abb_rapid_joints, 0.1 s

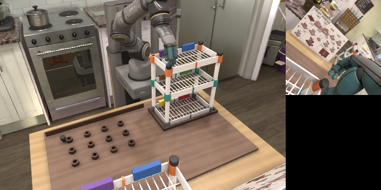R joints 57 50 109 59 -77 90 25, 544 -106 311, 0 0 -100, 98 -21 0, 27, tips 12 19 105, 20 59 106, 6 59 106. Torso joints 476. Base. Camera 1145 -474 663, -75 33 -57, 43 90 -3
MoveAbsJ [57.5,49.9,109.0,58.8,-76.9,89.9,24.6], vmax, fine, tool0;
g_MoveTo 27.4;
Set_thumb [12.1,19.3,104.7];
Set_index [19.7,59.3,105.7];
Set_middle [5.8,59.2,105.7];
Set_torso [476.3];
Set_base [0.0,0.0,0.0];

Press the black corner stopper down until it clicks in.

MoveAbsJ [57.1,49.6,108.9,58.0,-76.8,90.2,24.2], vmax, fine, tool0;
g_MoveTo 27.6;
Set_thumb [12.3,19.1,104.7];
Set_index [19.8,60.2,105.7];
Set_middle [5.8,59.1,105.8];
